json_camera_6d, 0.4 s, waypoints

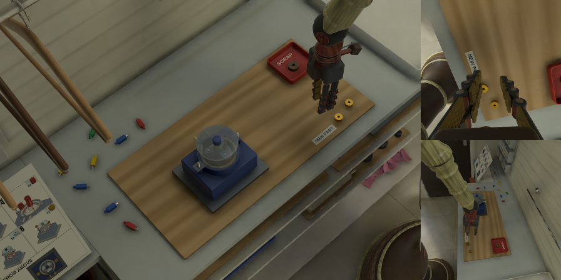R 297 -108 1776, 6 55 83, -44 -73 52, 34. Camera 1563, -7 -54 -84
{"arm": {"position": [0.297, -0.108, 1.776], "rotation": [-0.897, 0.396, -0.196, -0.438, -0.733, 0.520], "gripper": 0.034}}

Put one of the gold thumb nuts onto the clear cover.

{"arm": {"position": [0.383, -0.121, 1.839], "rotation": [-0.909, 0.379, -0.173, -0.411, -0.747, 0.522], "gripper": 0.034}}
